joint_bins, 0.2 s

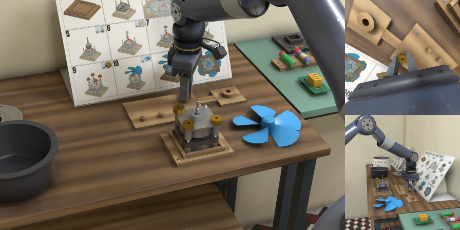R joints 18 61 54 0 64 -40, 629 -186 25, 1 0 -100, -37 93 0, 24. Torso joints 460. Base. Camera -61 797 772, 49 -66 -56, -80 -60 1

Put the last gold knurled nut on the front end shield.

128 124 131 128 129 117 1 128 128 128 128
